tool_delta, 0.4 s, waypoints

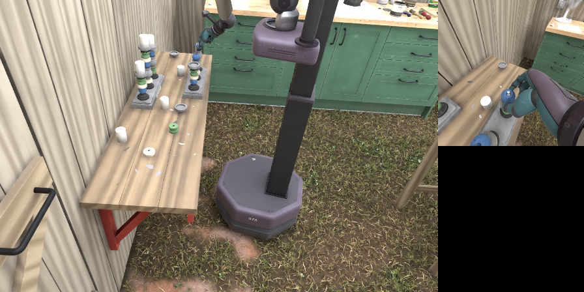R -67 648 1603, -52 85 -8, -15 0 99, 19, tips 16 23 124, 15 70 125, 7 45 62, -10 43 56, -22 42 51. Base. Camera 1625, 4 64 77, 100 -6 0

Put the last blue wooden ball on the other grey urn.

R498500503500499499510t500491500i500508500m500500502r500499502l501499501 B500500500
